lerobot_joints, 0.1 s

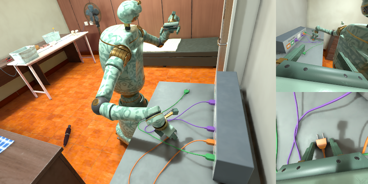R joints -16 63 34 96 117 -99 -28, 393 -537 816, 27 30 -91, 75 -66 0, 50. L joints 46 44 -6 128 -80 89 -57, 367 129 1120, -14 -97 -19, -99 15 0, 110. Torso joints 240. Base. Camera 456 -1057 1465, -28 77 -57, 96 21 -18
{"right_j1.pos": -15.8, "right_j2.pos": 62.8, "right_j3.pos": 33.8, "right_j4.pos": 95.9, "right_j5.pos": 117.0, "right_j6.pos": -98.8, "right_j7.pos": -28.0, "right_grip.pos": 45, "left_j1.pos": 46.3, "left_j2.pos": 43.6, "left_j3.pos": -5.6, "left_j4.pos": 127.9, "left_j5.pos": -79.6, "left_j6.pos": 89.3, "left_j7.pos": -57.5, "left_grip.pos": 100, "t1.pos": 239.6, "forward.pos": 0.0, "left.pos": 0.0, "turn_left.pos": 0.0}

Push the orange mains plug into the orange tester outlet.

{"right_j1.pos": -15.7, "right_j2.pos": 62.9, "right_j3.pos": 33.6, "right_j4.pos": 95.9, "right_j5.pos": 117.1, "right_j6.pos": -98.8, "right_j7.pos": -27.9, "right_grip.pos": 1, "left_j1.pos": 46.2, "left_j2.pos": 43.6, "left_j3.pos": -5.6, "left_j4.pos": 127.9, "left_j5.pos": -79.6, "left_j6.pos": 89.3, "left_j7.pos": -57.5, "left_grip.pos": 100, "t1.pos": 239.6, "forward.pos": 0.1, "left.pos": 0.0, "turn_left.pos": 0.0}
